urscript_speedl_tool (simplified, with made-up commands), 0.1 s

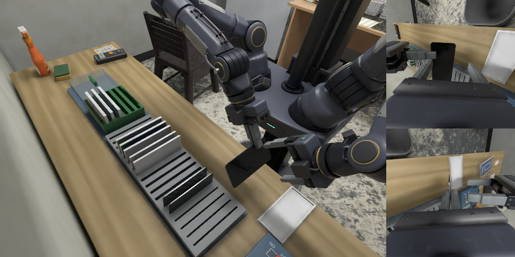R 183 484 401, 37 81 -46, 51 -59 -62, 3. L 225 481 338, -42 76 50, 48 65 -59, 89. Base. Camera 1449, 1 73 68, 100 -2 0

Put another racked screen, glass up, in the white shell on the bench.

right: speedl(in_tool([0.088, 0.006, 0.002, -0.36, 0.09, -0.03]), a=5)
right: rq_move(255)
left: speedl(in_tool([0.001, -0.031, 0.056, 0.00, 0.00, 0.00]), a=5)
left: rq_move(48)
set_base([0.000, 0.000, 0.00])
